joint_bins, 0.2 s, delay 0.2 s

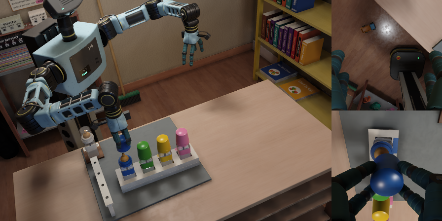R joints 97 58 -81 88 -87 105 70, 507 -329 234, 0 0 -100, -77 64 0, 27, tips 19 -21 130, 19 22 131, -19 21 131, -19 -21 131. L joints 106 45 -90 78 -81 103 -56, 539 267 254, 0 0 -100, 0 -100 0, 112, tips 19 66 131, 19 -66 131, -19 -66 131, -19 66 131. Torso joints 679. Base. Camera 1146 -994 1107, -41 64 -64, 88 45 -11

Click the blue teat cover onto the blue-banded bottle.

128 128 128 128 128 128 128 27 128 128 128 128 128 128 128 128 128 128 128 128 128 128 128 128 128 128 128 255 128 128 128 128 128 128 128 128 128 128 128 128 128 128 128 128
